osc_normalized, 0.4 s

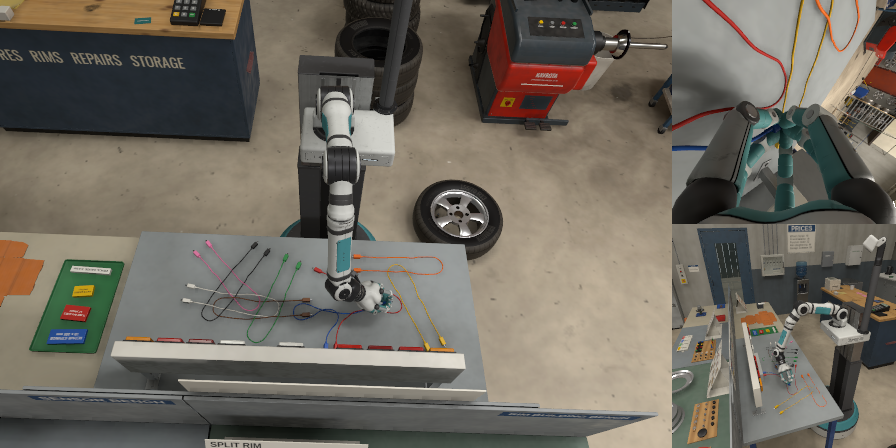R 563 219 921, -14 71 -69, 47 66 58, 5, tips 0 -16 145, 6 -6 141, 5 4 139, -3 9 141, -13 4 143. Base. Camera 1206 5 2393, -55 1 -84, -3 100 4

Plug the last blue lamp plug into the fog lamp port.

[0.041, -0.050, 0.093, 0.016, 0.007, -0.206, 0.87, 0.000, 0.000, 0.000, 0.000, 0.000, 0.000, 0.000, 0.000, 0.000, 0.000, 0.000, 0.000, 0.000, 0.000, 0.000, 0.000, 0.000, 0.000]
